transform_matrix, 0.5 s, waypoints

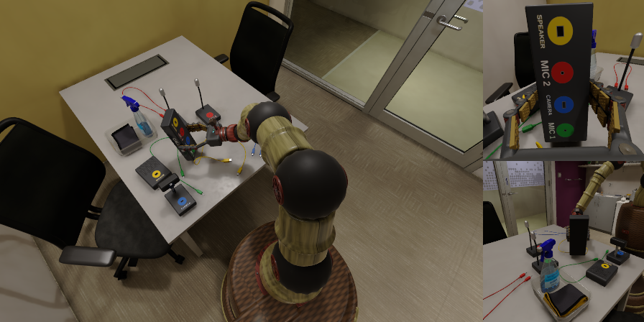R 714 43 141, 56 79 -23, 81 -58 -2, 96. Base. Head -31 58. Camera 42 154 971, 44 -28 -85, -52 -85 0
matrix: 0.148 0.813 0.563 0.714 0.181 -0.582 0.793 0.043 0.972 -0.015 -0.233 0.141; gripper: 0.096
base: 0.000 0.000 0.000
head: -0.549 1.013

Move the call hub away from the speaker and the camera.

matrix: 0.116 0.820 0.560 0.714 0.135 -0.572 0.809 0.042 0.984 -0.019 -0.177 0.147; gripper: 0.086
